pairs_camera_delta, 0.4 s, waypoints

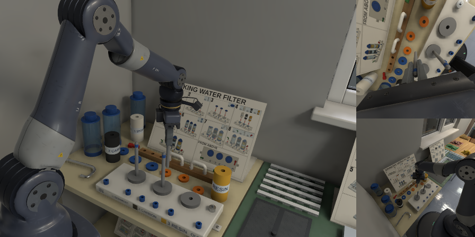R -31 73 987, -6 89 46, 18 46 -87, 11. Base. Camera 686, 6 -89 -45

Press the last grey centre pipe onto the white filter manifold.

position x=+59 y=+48 z=-87 rotation rx=-0.4 ry=+0.1 rz=-0.2 grip=-11 | base forward=+0 left=+0 turn_left=+0.0
